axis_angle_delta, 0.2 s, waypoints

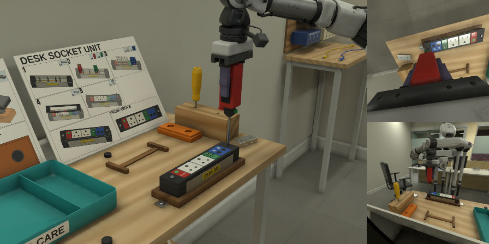R 664 146 998, 1 0 -100, -35 94 0, 42. Base. Camera -115 748 1281, 80 -48 -35, -51 -86 1

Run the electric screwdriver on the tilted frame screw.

rotation: 0.03 -1.00 0.00 0.2; gripper: 3.3
